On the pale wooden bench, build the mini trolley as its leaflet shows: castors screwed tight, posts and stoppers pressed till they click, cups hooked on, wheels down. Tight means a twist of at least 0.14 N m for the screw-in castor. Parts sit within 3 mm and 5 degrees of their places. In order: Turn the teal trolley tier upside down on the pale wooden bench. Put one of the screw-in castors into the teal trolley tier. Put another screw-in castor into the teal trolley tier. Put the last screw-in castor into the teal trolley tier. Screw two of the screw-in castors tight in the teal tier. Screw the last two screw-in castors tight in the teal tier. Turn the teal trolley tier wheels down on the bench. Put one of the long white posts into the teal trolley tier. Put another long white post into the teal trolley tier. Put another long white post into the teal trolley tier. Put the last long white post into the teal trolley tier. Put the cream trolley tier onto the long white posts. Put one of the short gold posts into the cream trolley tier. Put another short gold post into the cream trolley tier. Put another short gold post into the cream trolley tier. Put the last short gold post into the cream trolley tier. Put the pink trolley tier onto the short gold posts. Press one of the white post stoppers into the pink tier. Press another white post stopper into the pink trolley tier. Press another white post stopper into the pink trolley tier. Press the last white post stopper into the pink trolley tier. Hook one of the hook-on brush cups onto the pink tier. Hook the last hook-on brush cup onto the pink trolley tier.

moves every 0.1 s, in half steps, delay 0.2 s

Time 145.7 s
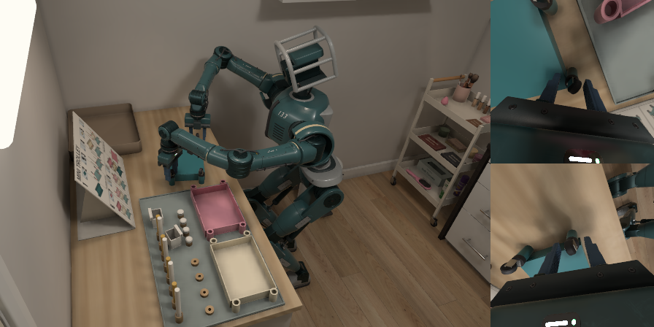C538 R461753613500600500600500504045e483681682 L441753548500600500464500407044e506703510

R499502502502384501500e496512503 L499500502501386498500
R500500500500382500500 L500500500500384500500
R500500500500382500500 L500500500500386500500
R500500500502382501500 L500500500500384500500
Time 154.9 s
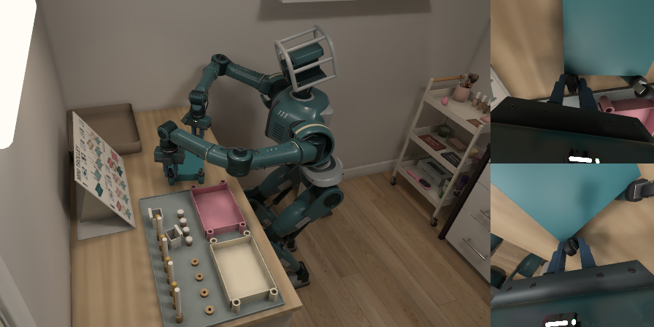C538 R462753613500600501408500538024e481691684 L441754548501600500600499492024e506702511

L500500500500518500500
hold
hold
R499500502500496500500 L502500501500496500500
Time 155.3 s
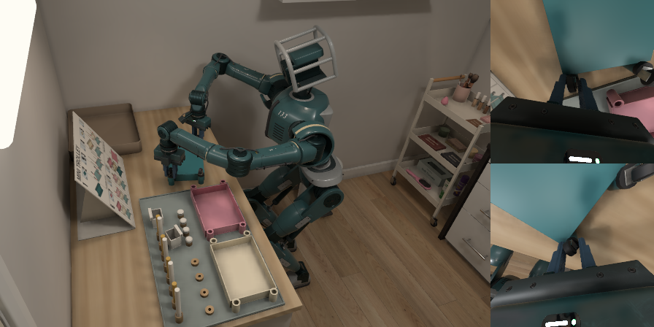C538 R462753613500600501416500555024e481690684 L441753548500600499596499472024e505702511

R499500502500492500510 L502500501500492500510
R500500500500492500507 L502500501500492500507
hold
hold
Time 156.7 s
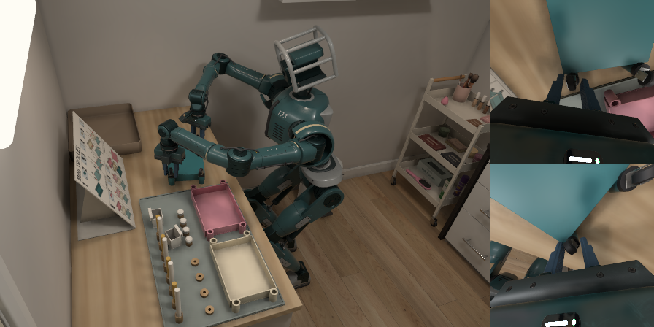C538 R462752613500600501414500551031e481689684 L441751548500600499597499476031e506701511

R489446468500492500504 L542446496
R479458443500484500500 L571458492502500501500
R471474422500480500500 L596474489
R465490403502474501500 L616486485
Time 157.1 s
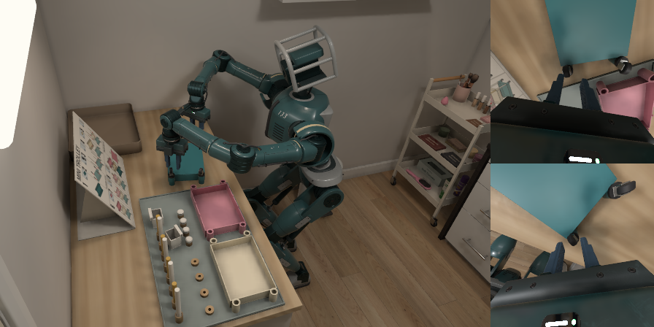C538 R460741610500600501413500549035e481685681 L445740547500600499597500476031e508696508

R464496391499472502500 L627492486
R478500389499470502500 L632496484e571498428
R501500394499470502500 L632496484e574496434
R530500397499470502500 L631496486
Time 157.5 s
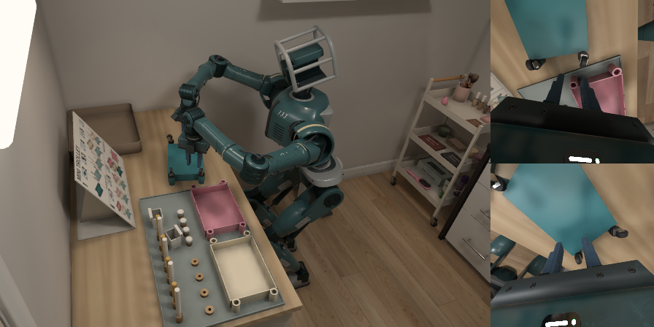C538 R453737591500600501406500533035e478684661 L468736545499600500597501476031e520695492

R551502400499470502500 L629496487
R563504406499470502500 L620496487
R566508414498472499500 L605496489
R555514433498478499500 L577498493
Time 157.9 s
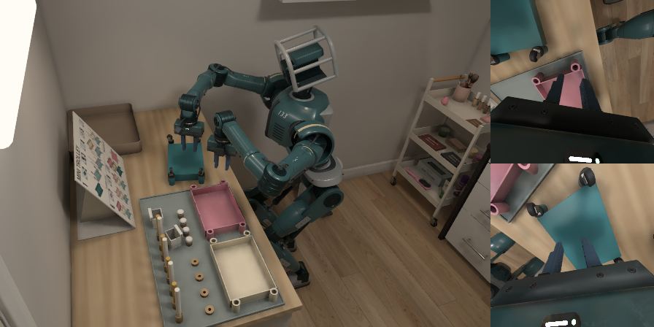C538 R458737570500600501401500512035e479685641 L494735542499600500597501476031e535695480

R540520450500486500500 L549500495
R520520472500492500500 L521500497
R508516488 L507500499501500498500
R501510498
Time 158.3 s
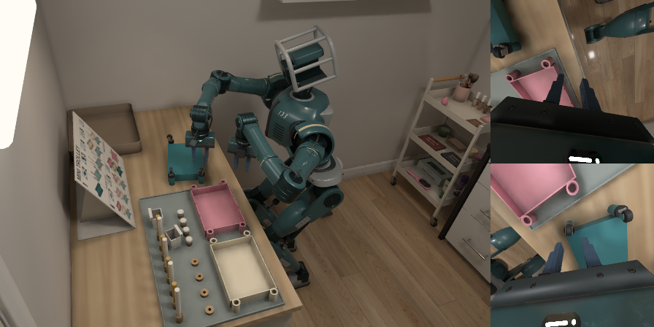C538 R469739555500600501400500496035e483687628 L511735540499600500597501476031e545696475

hold
hold
hold
hold
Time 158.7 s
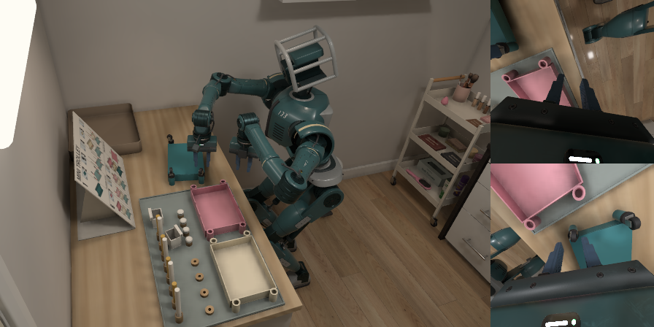C538 R470742554500600501400500494035e483688627 L512735540500600500597500476031e546696474

R497506501499500502497
R496516503
R495528502500500500500
R495536502
R498540499500498500500
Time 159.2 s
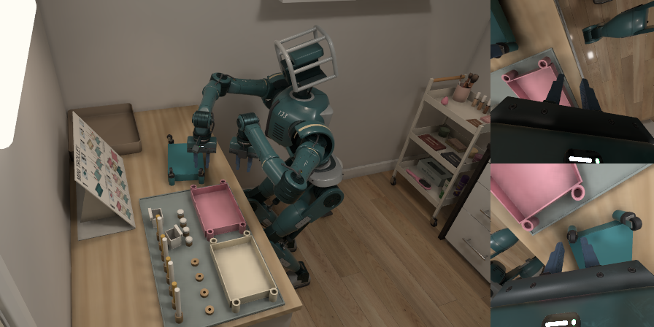C538 R470744554499600500400499494032e483689627 L512735540500600500597500476031e546696474

R500540500500496500500
R499536497498490499500
R500532496498486499500
R502530496500488500500
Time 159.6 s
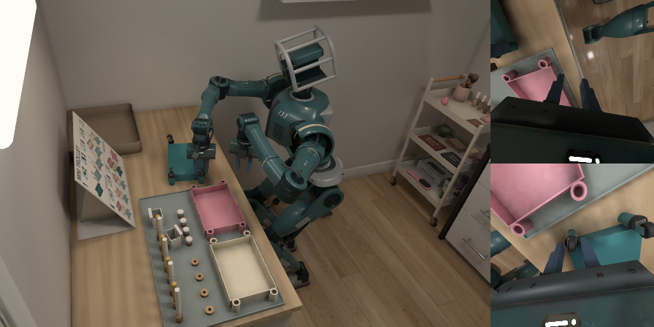C538 R469752554500600500400500492032e482693627 L512735540500600500597500476031e545696474

R502528496
R498530499
R498528499
R500522500
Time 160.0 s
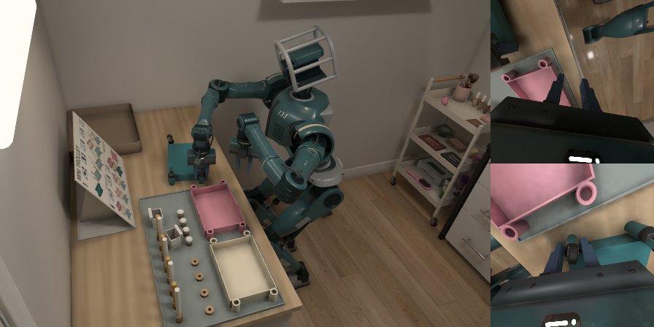C538 R470758553500600500401500486032e481696627 L512735540500600500597500476031e545696474

R500516500
R500508500
hold
hold
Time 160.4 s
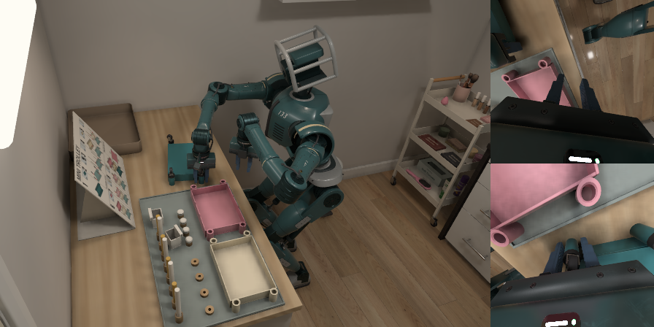C538 R469763553500600500401500486032e481699626 L512735540500600500597500476031e545696474

R500500500500500500467
hold
hold
hold
hold
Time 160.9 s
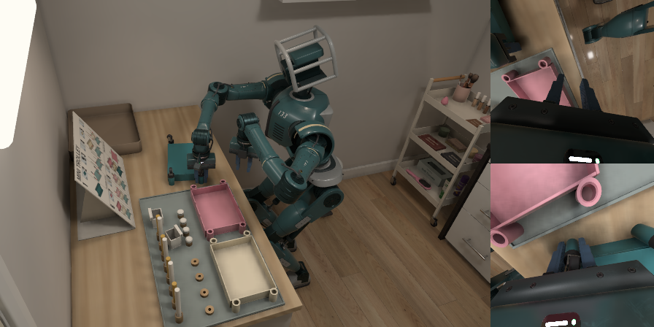C538 R469763553500600500401500486025e481699626 L512735540500600500597500476031e546696474

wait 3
R500486500494500499500
R500470500487500498500e492480525
R501444498479500498500
R502426496472500498500
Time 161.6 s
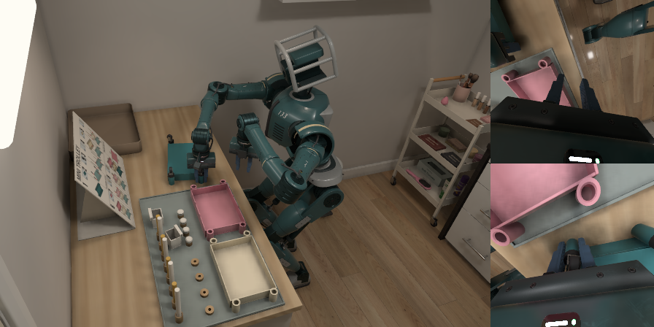C538 R470761553501600497401500486024e481699627 L512735540500600500597500476031e546696474

R500410496466500497500
R501406494464498496500
R502404492462498495500
R503408490462500495500
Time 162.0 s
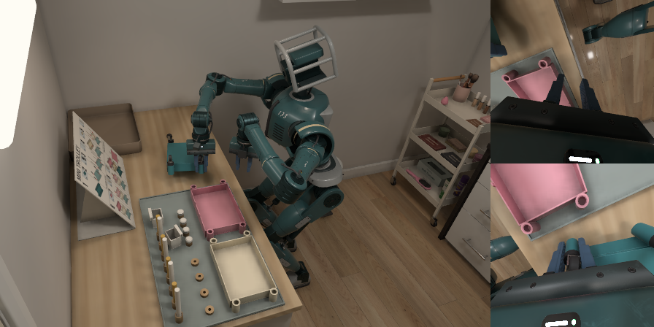C538 R470746552503597475401500486024e478693638 L512735540500600500597500476031e546696474

R503410488461500494500
R503414490460498496500 L501498503500500500503
R502418492460498496500 L501486507505496498500
R500422496460500496500 L500472513510492494500e499486502
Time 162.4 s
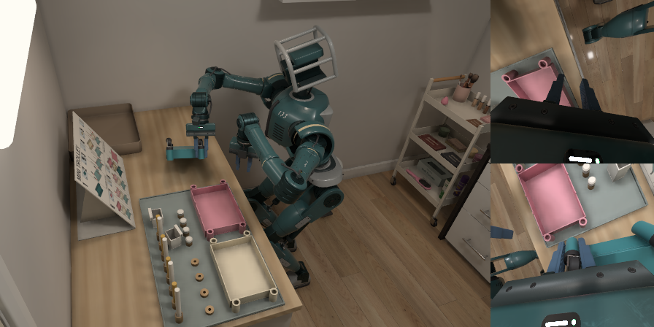C538 R470727550507586449401500486024e476692650 L512735540500600500597500476031e546696474

R501428498461500494500 L501446525520486487500e496480505
R499436502461500494500 L501422538528480483500e491474509
R498444508460500496500 L499400548536474477500
R497450516460500496500 L495388551540468473500
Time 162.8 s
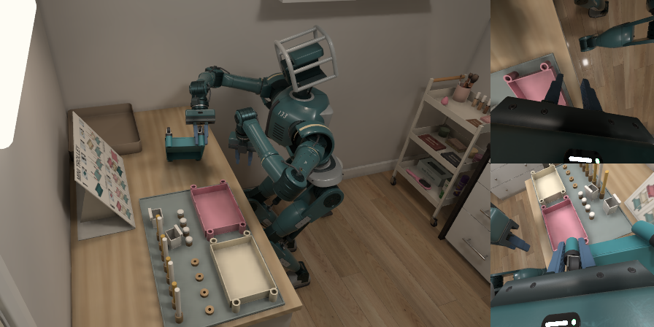C538 R470711549511566426401500486024e475696659 L512726544506599511598496483034e545694475

R497458525460500496500 L489382555544464470500
R496466531460500496500 L483380554544460468500
R494474539458500495500 L473382551546456465500e487478514
R492482549461500494500 L461388548549454464500e490484511
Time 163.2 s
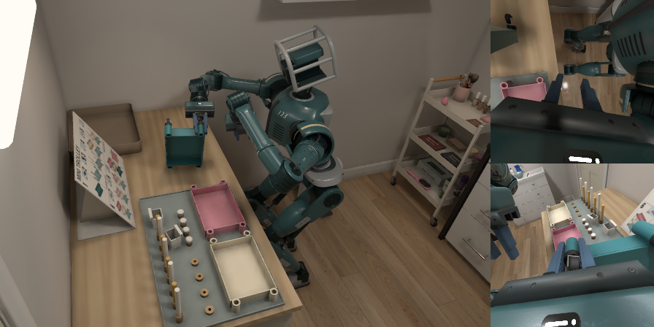C538 R470702552513540409401500486024e475705669 L510703555518590541598479503034e541688478

R490490557462500495500 L449402542550450462500e493496505
R490494562462500495500 L440418533548448461500e496506500
R493498552470500497500 L428442520547448458500e501518494
R496500536480498499500 L418466509547448458500e509528486
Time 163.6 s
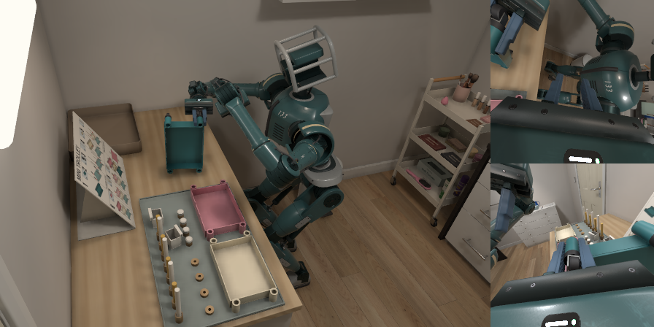C538 R468699563514512402401500486024e479721681 L502681564518565574584451523034e539685480

R499500515490498502500 L410494494545448457500
L406514483544446459500
L402538472542448458500
L403554462542450460500
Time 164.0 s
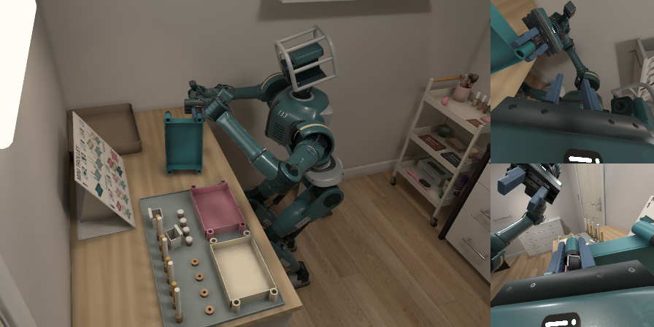C538 R468699569515499401401500485024e484732686 L485676565501535594554421528034e540690478

L404570451538452463500
L410576447535456466500
R500498500 L421576453530462470500
L431572464527468473500
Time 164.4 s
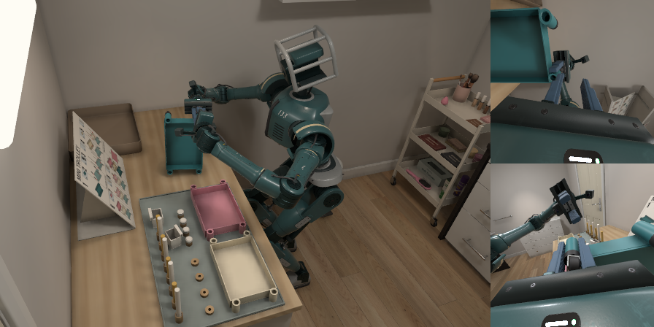C538 R468699569515500401401500485024e484732686 L465688557473510596521403516034e545701474

L450556484520476481500e500524500
L466536506512484488500
L482516518505492494500
L493506519
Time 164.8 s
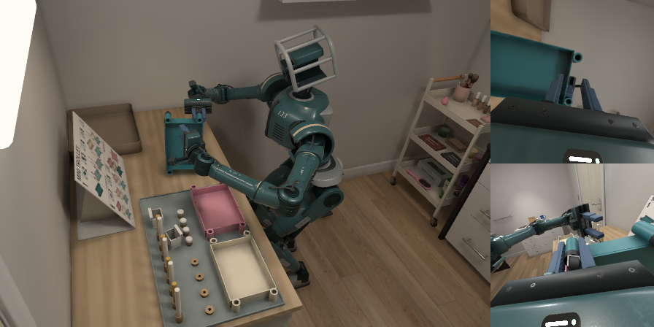C538 R467699569515500401401500485024e484732686 L452701551455500589502400501034e546709473

L498502513
hold
hold
L500498500
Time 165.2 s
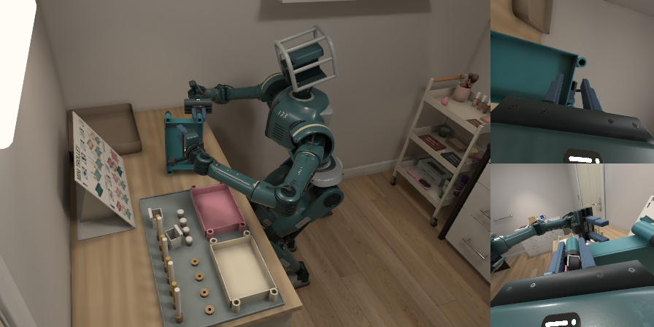C538 R467699569515500401401500485024e484732686 L450702554453500588500400500034e544710474

hold
hold
hold
L500496509495500502494
L499494520490500502500
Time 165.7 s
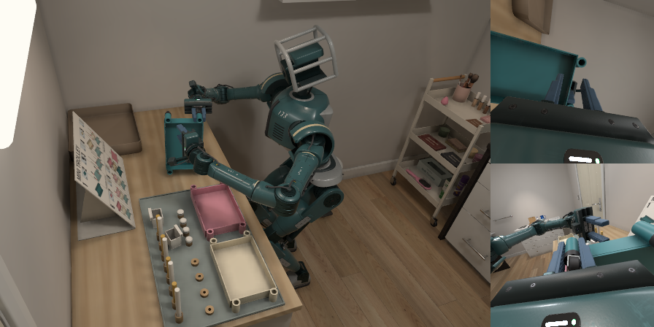C538 R467699569515500401401500485024e484732686 L450702554453500588500400500034e544710474

L500492538488500501500
L498496550488500501500
L496498558
L493502556
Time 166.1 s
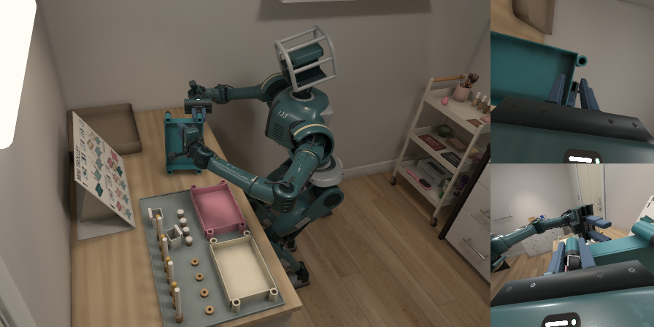C538 R467699569515500401401500485024e484732686 L450701560453505588501400506028e542707475

L493504550498500499500
L496502540
L498502528
L497502514
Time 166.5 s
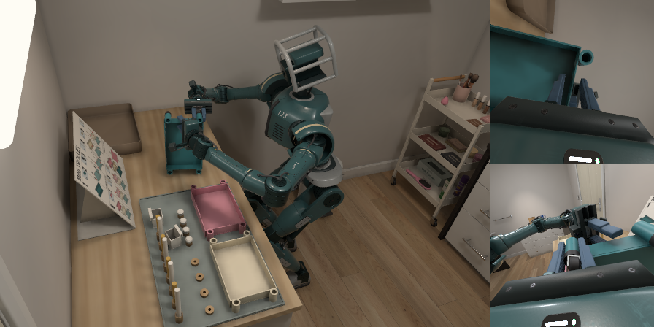C538 R467699569515500401401500485024e484732686 L448702571453508588501400509028e536704478

L498500508
hold
hold
L500500500500500500471
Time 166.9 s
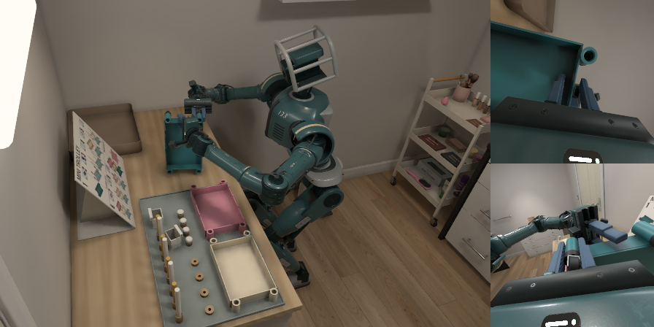C538 R467699569514500401401500486024e484732686 L448702573453508588501400509029e534703480

hold
hold
hold
hold
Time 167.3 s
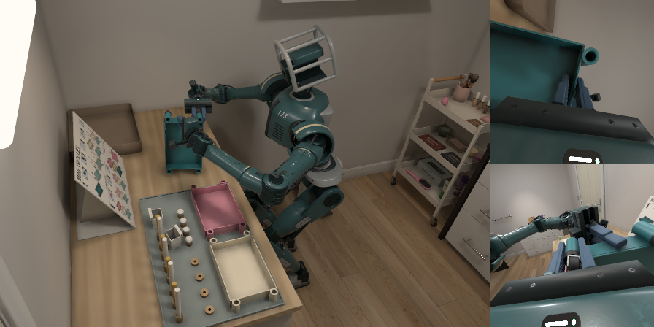C538 R467699569514500401401499486024e484732686 L448702573453508588501400510010e534703480

hold
hold
hold
R501500498500500500510
hold
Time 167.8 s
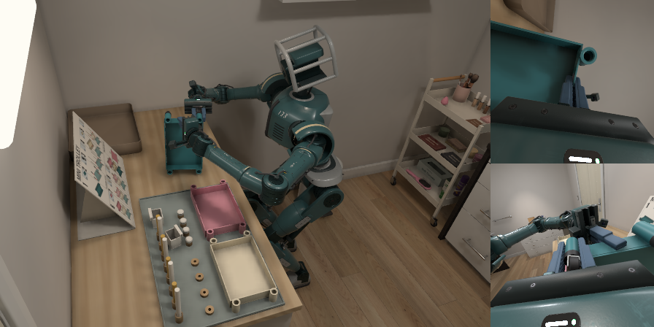C538 R467699569514499401401500486024e484732686 L448702573453508588501400509003e534703480

hold
L500496500502500501500
hold
hold
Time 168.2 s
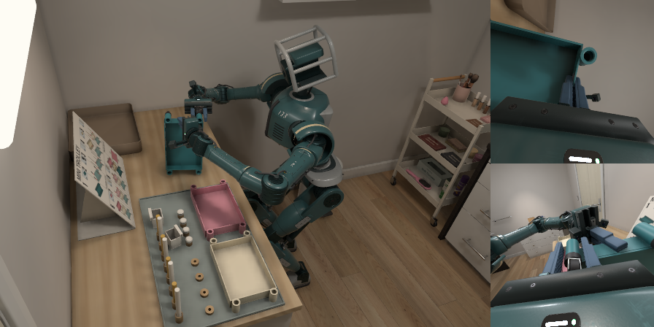C538 R467699569514499401401500486034e484732686 L448702573453508588501400510003e534703480

hold
R500500509
R498502521
R494502539
R492504554
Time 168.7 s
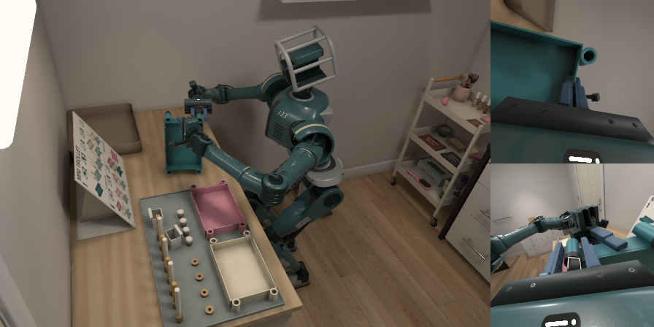C538 R467699570514499401401500486034e484732686 L448702573453508588501400509003e534704480

R492506567
R494508573503498499500
R506514561511494496500 L502490501
R521522544520488490500 L500478500
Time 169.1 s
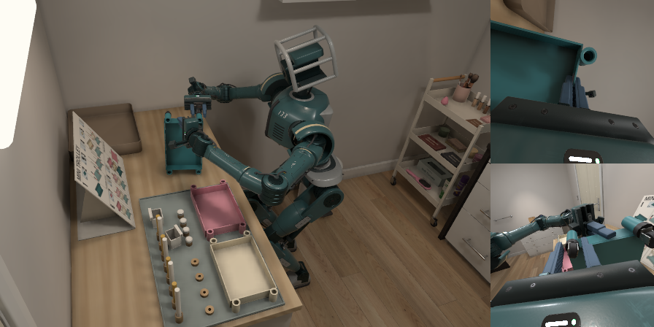C538 R466700580514499401401500486034e489734694 L448702573453508588501400509003e534704480

R545534517538484481500 L500460500
R560544500552482474500 L500444500
R565552494565484472500 L503436499
R560558500571490472500 L502438501
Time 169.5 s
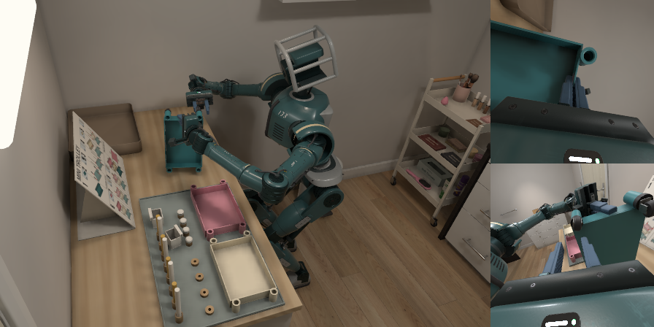C538 R470704590522513403403510480034e492730701 L448698573453508588501400509003e533701480

R548560510574500476500 L502452501
R536558522576510481500 L500468500
R522554533575520488500 L500484500
R510548543572526493500
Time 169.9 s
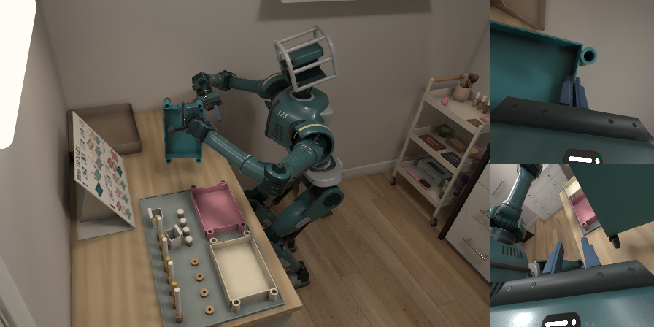C538 R482716590534551421409538485034e486717698 L448686573453508588501400509003e534694481

R500540551570534498500e493430483
R493534556568540502500
R484524561565544509500
R478514563560546514500
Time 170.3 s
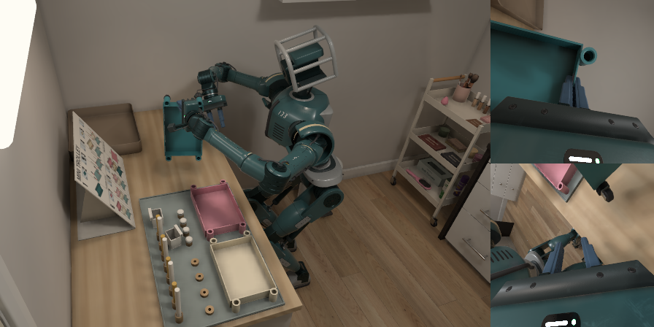C538 R485726598526583451412542523034e484704695 L448684573453508588501400509003e534693481

R477506560552546516500
R478500554543542517500
R483498540531530513500
R490498526520520510500
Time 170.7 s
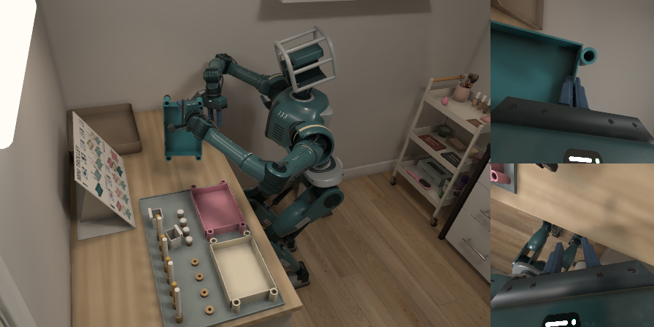C538 R481730611508598485424516563034e484692692 L448684573453508588501400509003e534693481

R496498513509510504500
hold
R500500500
hold
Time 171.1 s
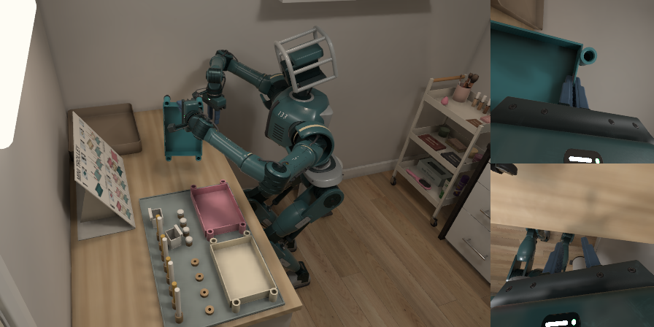C538 R478729618500600500435500576034e484688690 L448684573453508588501400509003e534693481

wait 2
L504496502498504504500
L508492506495506506500
L513484511488510512500
L517476515482512518500
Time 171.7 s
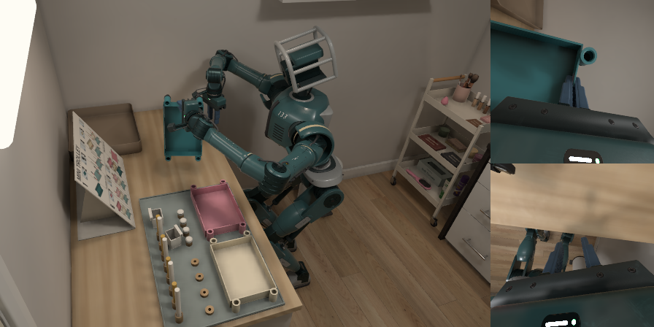C538 R478729618500600500435500576034e484688690 L448684574454508589503401510003e533693481

L521468517478516523500e495468511
L523466518477518524500
L525466517476520526500
L524470514476520526500
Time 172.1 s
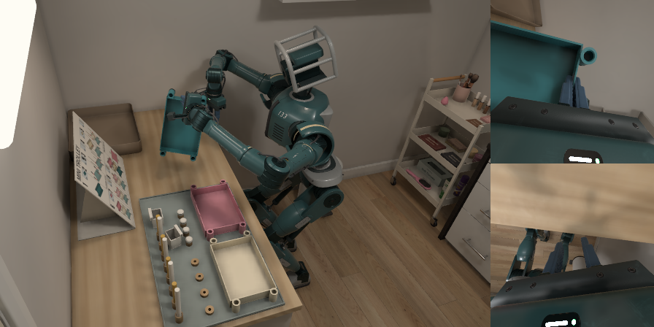C538 R478729617500600500435500576034e484688690 L452679577462515591517404523003e532689483

L524472514475522528500
L523474511475522528500
L523478511476522526500
L524480510479522525500
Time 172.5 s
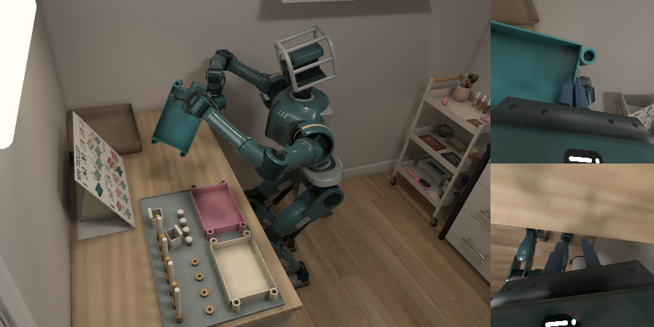C538 R478729617500600500435500576034e484687690 L457673579472525593539415535003e530684486

L525484508478524527500
L522490504478524527500
L523492502479524525500
L521496502479526525500
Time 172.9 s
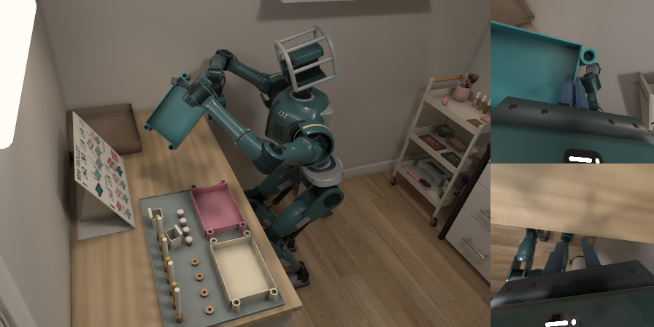C538 R478729618500600500435500576034e484687690 L462670581482536591560430540003e528680490

L522500500479526525500
L521506499479526525500
L521512497481526524500
L521514494481528524500
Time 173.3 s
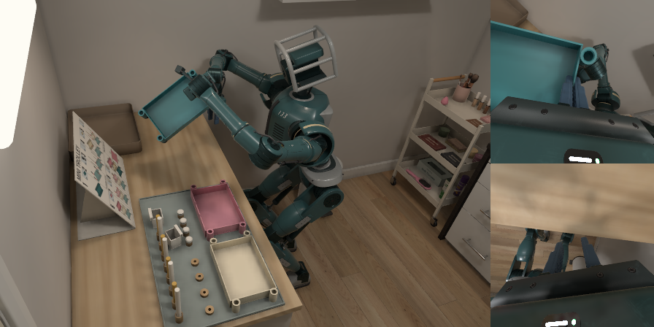C538 R478729618500600500435500576034e484687690 L466670581491547588578448536003e525678493

L520520492481528524500
L520524492480530523500
L520530492481530522500
L517534488482530523500e496498505
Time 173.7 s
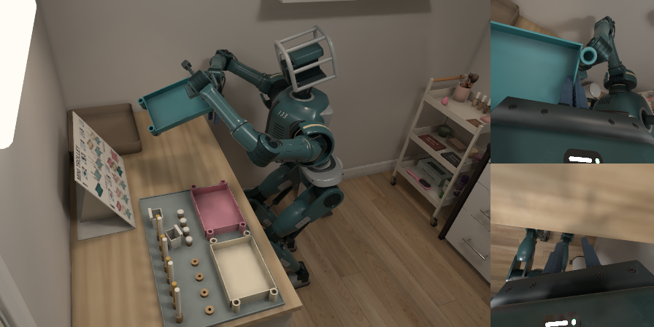C538 R478729617500600500435500576034e484687690 L470673580500558582591466524003e524677495

L518540486482532523500e500502500
L518544486482532523500
L516550486483532521500
L515552483484532519500
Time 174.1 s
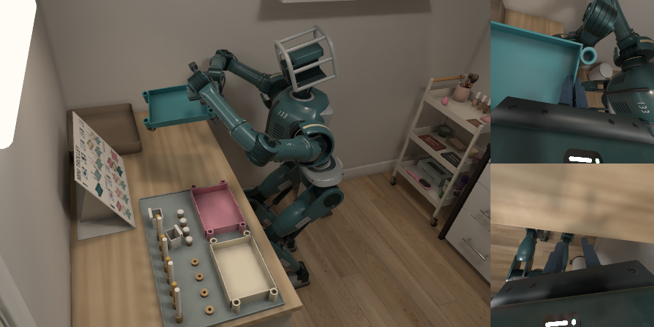C538 R478729617500600500435500576034e484687690 L474681577508568572598483505003e523677496

L514558480484534519500
L514560480484534519500
L513566477485534517500
L513568477487534518500
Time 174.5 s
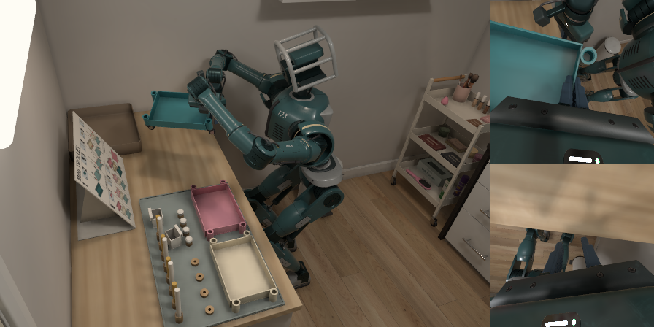C538 R478729618500600500435500576034e484688690 L478693574515578561598495482003e521681496

L512572475486534515500e500520491
L510574474486536515500e499518493
L510576474487536514500e500522491
L510580474487538514500
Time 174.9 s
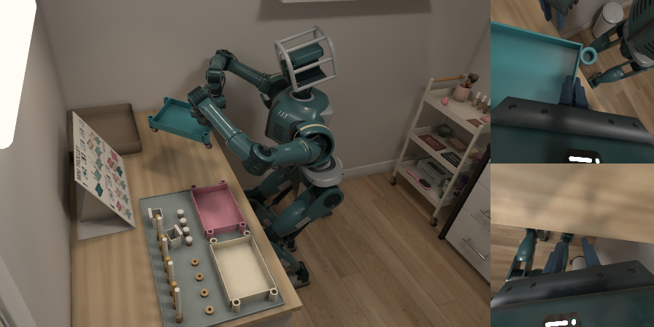C538 R478729617500600500435500576034e484688690 L480708569521585548591501458003e521686494

L509582473486538511500
L507580472487536509500
L506572474489532508500
L507562477491528509500
